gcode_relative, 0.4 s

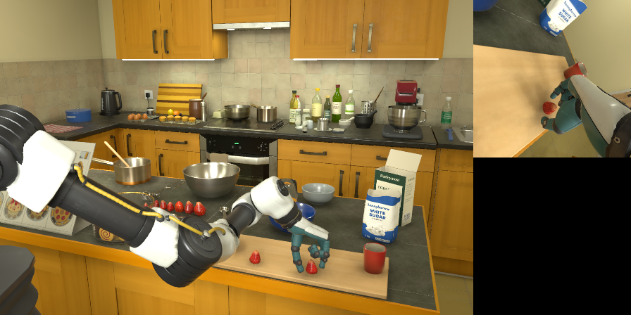R 386 -695 31, -16 -6 -98, 35 -94 0, 28, tips 15 17 124, 15 76 125, 6 43 74, -10 40 66, -21 39 60. Base. Camera -546 -539 557, 97 3 -25, 3 -100 -1

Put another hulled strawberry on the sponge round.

G91 G1 X0.0 Y0.0 Z0.0 A0.0 B0.0 C0.0 S16.1
M100 (thumb) 0.1 5.5 0.0
M100 (index) 0.1 -6.4 0.1
